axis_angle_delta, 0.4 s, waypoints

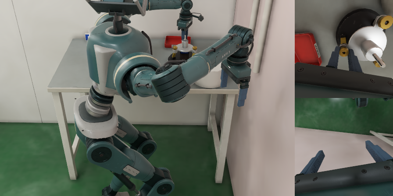R 330 -374 316, 0 0 -100, 0 100 0, 110. L 496 448 125, -1 1 -100, -67 -74 0, 23. Base. Camera -214 -1224 977, 23 79 -57, 96 -29 -2

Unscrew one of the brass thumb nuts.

right position: 0.0 0.0 0.0
left position: 0.1 0.0 0.0; rotation: 0.00 0.00 -1.00 35.4; gripper: 3.6
base: 0.0 0.0 0.0
